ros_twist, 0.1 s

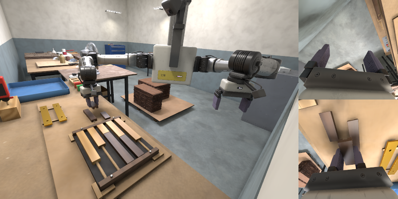R 442 -448 90, 2 2 -100, 74 -67 0, 29. L 577 203 209, 0 0 -100, 0 -100 0, 94. Base. Camera 1082 -73 436, -91 -8 -41, -11 99 5

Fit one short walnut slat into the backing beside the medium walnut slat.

right_twist: {linear: {x: 0.131, y: 0.204, z: 0.002}, angular: {x: 0.07, y: -0.04, z: -0.05}}
right_gripper: {position: 0.000}
left_twist: {linear: {x: 0.000, y: 0.000, z: 0.000}, angular: {x: 0.00, y: 0.00, z: 0.00}}
left_gripper: {position: 0.094}
cmd_vel: {linear: {x: 0.000, y: 0.000}, angular: {z: 0.00}}
